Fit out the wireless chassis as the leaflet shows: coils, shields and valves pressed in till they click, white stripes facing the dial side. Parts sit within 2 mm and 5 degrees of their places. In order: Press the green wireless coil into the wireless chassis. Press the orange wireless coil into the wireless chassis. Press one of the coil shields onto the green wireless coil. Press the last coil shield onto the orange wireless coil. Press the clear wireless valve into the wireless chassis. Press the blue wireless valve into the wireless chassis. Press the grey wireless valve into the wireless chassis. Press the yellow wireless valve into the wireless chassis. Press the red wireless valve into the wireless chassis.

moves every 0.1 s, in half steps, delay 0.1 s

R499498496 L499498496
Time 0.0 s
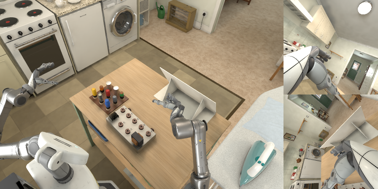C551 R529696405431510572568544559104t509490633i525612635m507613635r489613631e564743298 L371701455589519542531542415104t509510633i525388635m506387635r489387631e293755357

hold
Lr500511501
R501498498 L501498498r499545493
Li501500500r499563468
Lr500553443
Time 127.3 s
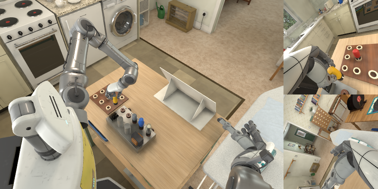C551 R575630327484510598589544510104t509490633i525612635m507613635r489613631e544677218 L461738440500600501600500500021t515469634i527432635m508432635r489454560e429634460

L578492436500502500500t504461483
L569506444t504461483e589526495
L548522462t505461483
L521530482t505461482
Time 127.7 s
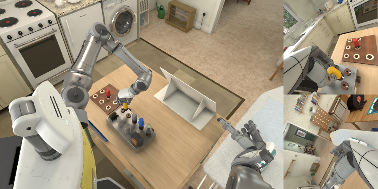C551 R575630327484510598589544510104t509490633i525612635m507613635r489613631e544677218 L478737427499600501600501499021t515469634i527432635m508432635r489454560e447639460

L502526494t505461482
L494514498t505461483
Lt505461483
Lt505461483
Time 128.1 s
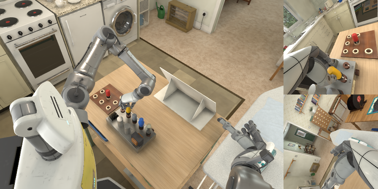C551 R575630327484510598589544510104t509490633i525612635m507613635r489613631e544677218 L481742425499600501600501499021t515469634i527432635m508432635r489454560e452643459

Lt505461483
Lt505461483
Lt505461483i495521491
L500504500499496497500t505461483
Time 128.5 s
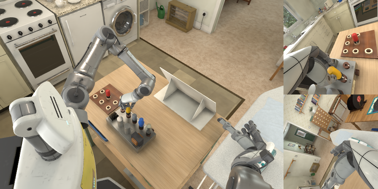C551 R575630327484510598589544510104t509490633i525612635m507613635r489613631e544677218 L481742425500600501600500499021t515469634i527432635m508432635r489454560e452643459

L500512500499492497500t505461483
L498520499t505461482
L499526497t505461482
L499526497t505461483
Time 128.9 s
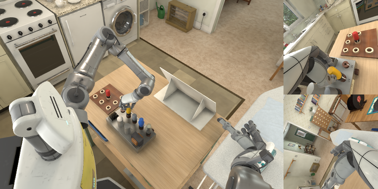C551 R575630327484510598589544510104t509490633i525612635m507613635r489613631e544677218 L481745425501600500600499502021t515469634i526432635m508432635r489454560e452644459

L499524497t505461483
L499522497t505461482
L500528500t505460482i497520492
L500526500t505461482
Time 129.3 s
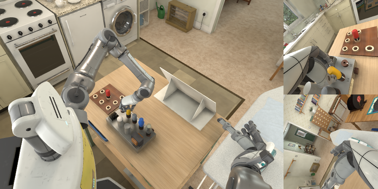C551 R575630326484510598589544510104t509490633i525612635m507613635r489613631e544677218 L481748425500600500600500502021t515469634i526432635m508432635r489454560e453646459

L500526500t505461482m498519491
Lt505461483
Lt505461483i496520493
L498522499t505462483
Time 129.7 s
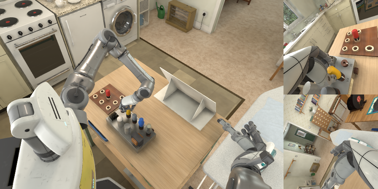C551 R575630326484510598589544510104t509490633i525612635m507613635r489613631e544677218 L481749425501600500600499503020t516468633i527432635m507432634r489454560e453647459

L498514499t505462483
L498502499t505462483
L498496499t505462483m499520491
L499492497t504462483
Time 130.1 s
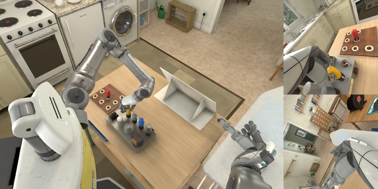C551 R575630327484510598589544510104t509490633i525612635m507613635r489613631e544677218 L481748425501600500600499502020t516468633i527432635m506431635r489454560e453646459

L499492497t504462483
Lt504462483
Lt504462483
Lt504462483
Lt503470488i497516494m500515493
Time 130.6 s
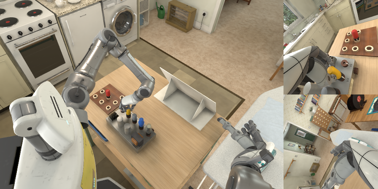C551 R575630327484510598589544510104t509490633i525612635m507613635r489613631e544677218 L481748425501600500600499502020t516468633i527431635m506432635r489454560e453646459

L499498497t501489497i499505498m500505498
L499500497t500501500i500499500m500499500
L499500497
hold
Lt500500499i500499500m500499500
Lt500502500i500497500m500497500
Lt499506500i499493500m500493500r500501503
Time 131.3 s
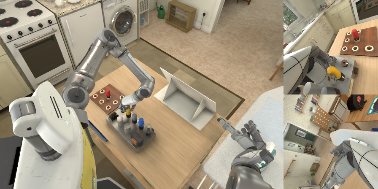C551 R575630327484510598589544510104t509490633i525612635m507613635r489613631e544677218 L481748425501600500600499502025t515471633i527429636m506429635r489454560e453646459

Lm501494500r500501506
L499496497t499503501i499497500m501497500r500501507
L499480497r500501506
L496462499r500501505
